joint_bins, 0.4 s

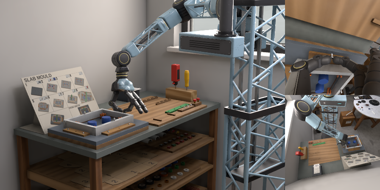R joints 24 90 57 105 -85 54 -130, 570 236 926, -18 11 -98, -89 -43 12, 3, tips 0 -16 158, 30 116 164, 0 10 160, -30 115 164. Torso joints 829. Base. Camera -1215 1608 1543, 75 -63 -23, -64 -76 -1

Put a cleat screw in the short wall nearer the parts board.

127 125 130 131 131 129 130 1 128 128 128 128 128 128 128 128 128 128 128 128 128 128 128 128
